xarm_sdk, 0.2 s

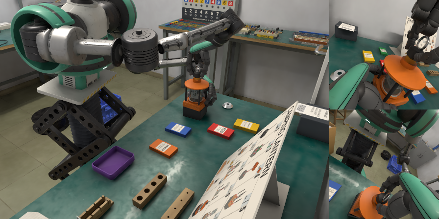R 443 88 184, 0 0 -100, -94 34 0, 26, tips 14 27 124, 24 69 125, 5 66 125, -10 40 58, -22 40 52. L 446 103 60, -23 -82 -53, -96 28 0, 71, tips 15 -5 125, 23 -90 127, 6 -90 125, -10 -43 56, -22 -42 51. Base. Camera 615 -797 561, -28 81 -52, 95 32 -1
right.set_servo_cartesian([442.9, 87.8, 184.3, 179.9, 0.0, -109.6])
right.set_gripper_position(226)
right.move_thumb(14.1, 26.9, 124.2)
right.move_index(24.1, 68.7, 125.3)
right.move_middle(4.9, 66.1, 124.7)
right.move_ring(-9.9, 39.9, 58.0)
right.move_little(-21.9, 39.7, 52.4)
left.set_servo_cartesian([446.0, 103.3, 60.0, -180.0, -58.0, -106.0])
left.set_gripper_position(624)
left.move_thumb(15.3, -4.7, 125.1)
left.move_index(23.1, -90.1, 126.6)
left.move_middle(6.0, -90.3, 125.0)
left.move_ring(-9.9, -43.2, 55.7)
left.move_little(-21.9, -42.1, 50.9)
base.move(0.0, 0.0, 0.0)

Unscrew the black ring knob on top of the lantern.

right.set_servo_cartesian([443.0, 87.3, 184.3, 180.0, 0.0, -109.7])
right.set_gripper_position(286)
right.move_thumb(15.2, 23.4, 124.3)
right.move_index(24.1, 70.0, 125.3)
right.move_middle(5.9, 70.3, 124.7)
right.move_ring(-9.9, 39.9, 61.9)
right.move_little(-20.9, 37.7, 55.4)
left.set_servo_cartesian([446.0, 103.2, 60.5, -180.0, -58.0, -106.0])
left.set_gripper_position(494)
left.move_thumb(16.4, -29.9, 123.1)
left.move_index(22.5, -78.0, 126.8)
left.move_middle(5.8, -78.6, 124.1)
left.move_ring(-10.1, -42.6, 56.0)
left.move_little(-21.3, -41.3, 51.6)
base.move(0.1, 0.1, 0.0)
